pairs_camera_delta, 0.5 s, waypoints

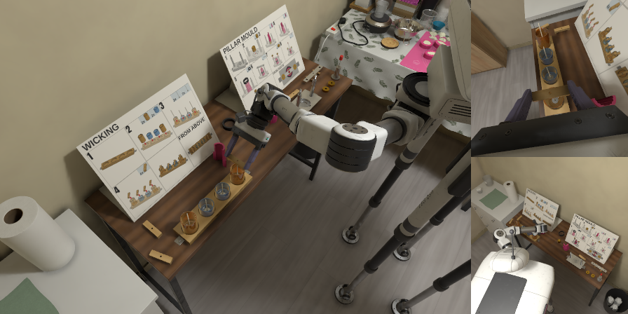R 6 8 1044, -44 87 23, -77 -50 39, 69. Base. Camera 961, 0 -61 -79

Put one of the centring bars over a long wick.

position x=+0 y=+20 z=+25 rotation rx=+0.0 ry=+0.1 rz=+0.0 grip=-10 | base forward=+0 left=+0 turn_left=+0.0
